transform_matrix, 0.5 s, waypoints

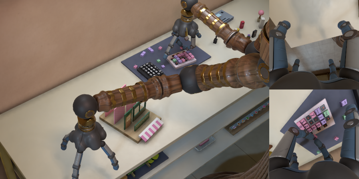R 537 -517 65, 1 0 -100, 91 -42 1, 9, tips 0 -14 163, 129 0 171, 0 14 164, -133 0 168. L 630 358 157, 0 0 -100, 0 -100 0, 195, tips 0 110 179, 110 0 179, 0 -110 179, -110 0 179. Base. Camera 151 1156 1469, 25 -65 -72, -92 -39 3
right matrix: 0.420 0.908 0.007 0.537 0.908 -0.420 -0.003 -0.517 0.000 0.008 -1.000 0.065; gripper: 0.009; thumb: 0.000 -0.014 0.163; index: 0.129 0.000 0.171; middle: 0.000 0.014 0.164; ring: -0.133 0.000 0.168
left matrix: 1.000 0.000 -0.002 0.630 0.000 -1.000 0.002 0.358 -0.002 -0.002 -1.000 0.157; gripper: 0.195; thumb: 0.000 0.110 0.179; index: 0.110 0.000 0.179; middle: 0.000 -0.110 0.179; ring: -0.110 0.000 0.179
base: 0.000 0.000 0.000

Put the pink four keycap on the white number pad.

right matrix: 0.606 0.796 -0.003 0.497 0.796 -0.606 0.003 -0.465 0.000 -0.004 -1.000 0.059; gripper: 0.000; thumb: 0.000 -0.011 0.160; middle: 0.001 0.008 0.160
left matrix: 1.000 0.000 -0.001 0.630 0.000 -1.000 0.001 0.358 -0.001 -0.001 -1.000 0.157
